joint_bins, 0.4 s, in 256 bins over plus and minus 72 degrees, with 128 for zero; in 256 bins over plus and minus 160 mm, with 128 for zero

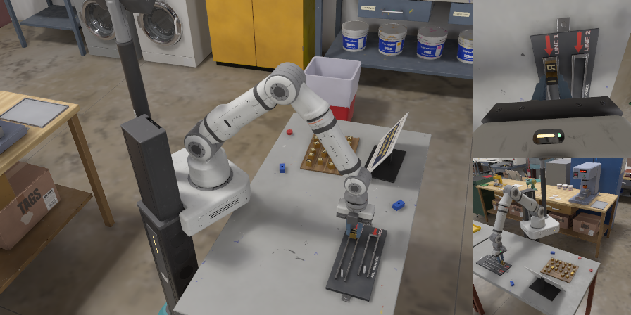R joints 63 43 106 0 31 89, 299 -470 54, 0 -1 -100, 47 -88 1, 21. Torso joints 598. Base. Camera -590 -1168 1244, 44 66 -61, 79 -60 -9

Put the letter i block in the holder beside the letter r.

128 130 128 128 127 127 26 128 128 128 128
